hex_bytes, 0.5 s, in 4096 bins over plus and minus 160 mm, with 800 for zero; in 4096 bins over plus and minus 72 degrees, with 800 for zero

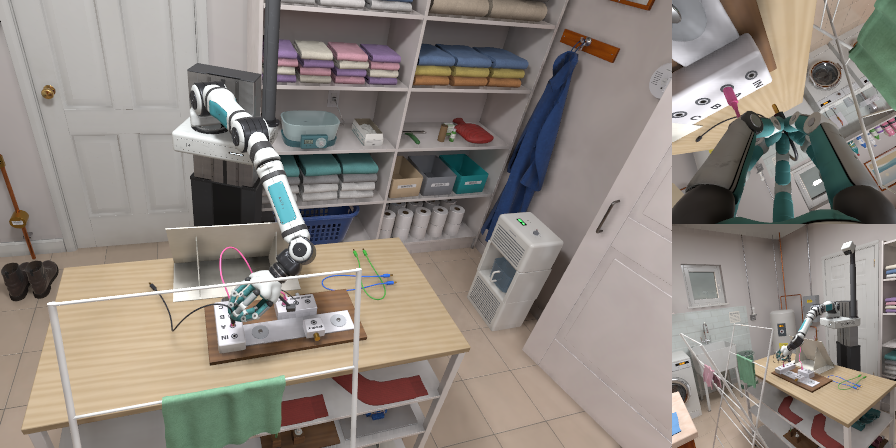R -164 946 868, -66 62 -43, -52 -79 -34, 9, tips 0 -11 145, 10 -3 145, 9 10 146, -9 10 145, -11 -3 145. Base. Camera 1096, 7 57 82, 99 -12 0

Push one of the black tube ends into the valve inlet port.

7EF6758BF7EB7EA7F9FFF800800800800800800800800800800800800800800800800800800
